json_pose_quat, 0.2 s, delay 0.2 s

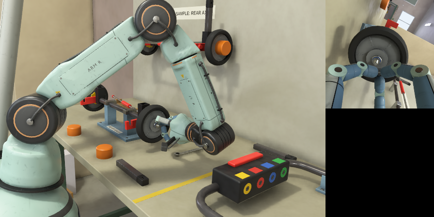R 361 12 112, -1 99 -11, 8 11 99, 7, tips 0 -12 132, 9 5 133, -11 6 132. Base. Camera -215 -772 422, 57 78 -25, 81 -59 2
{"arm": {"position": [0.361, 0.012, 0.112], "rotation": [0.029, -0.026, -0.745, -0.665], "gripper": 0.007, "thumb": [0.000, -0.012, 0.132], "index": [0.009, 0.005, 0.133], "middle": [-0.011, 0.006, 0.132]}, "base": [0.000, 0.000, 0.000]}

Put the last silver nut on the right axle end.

{"arm": {"position": [0.358, 0.016, 0.103], "rotation": [0.032, -0.027, -0.744, -0.667], "gripper": 0.000, "thumb": [0.000, -0.008, 0.130], "index": [0.002, 0.001, 0.128], "middle": [-0.004, 0.002, 0.127]}}
